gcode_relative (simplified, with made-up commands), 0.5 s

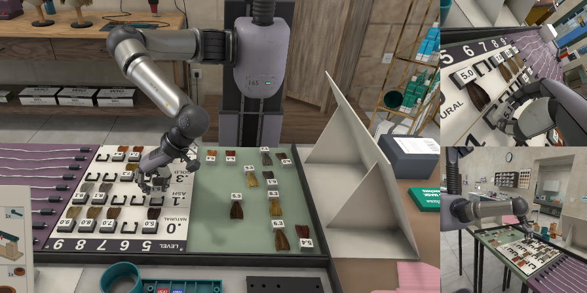R 486 -276 915, -1 1 -100, 8 -100 -1, 23, tips 12 21 104, 19 57 105, 5 57 105, -8 35 50. Base. Camera 1037 -125 1433, -82 0 -58, -1 100 1

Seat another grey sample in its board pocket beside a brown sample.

G91 G1 X-0.3 Y-0.7 Z-2.1 A-0.2 B0.0 C-1.0 S7.8
M100 (thumb) 1.0 -0.1 1.0
